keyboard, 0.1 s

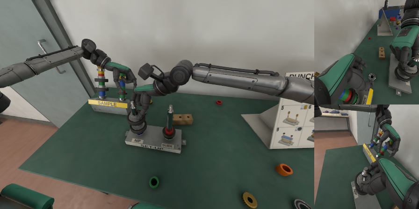R -91 285 271, -39 86 -32, -64 -1 77, 21, tips 17 21 124, 15 69 125, 7 45 63, -10 43 56, -22 42 50. L -148 275 423, 22 87 -45, -90 0 -44, 29, tips 15 -16 125, 15 -77 125, 7 -43 74, -10 -40 66, -22 -39 60. Base. Head 13 33. Camera 446, -3 67 74, 100 4 0

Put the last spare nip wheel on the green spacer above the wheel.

R> d13 r5 w9 z2 thumb -1 -2 0 index 0 2 0
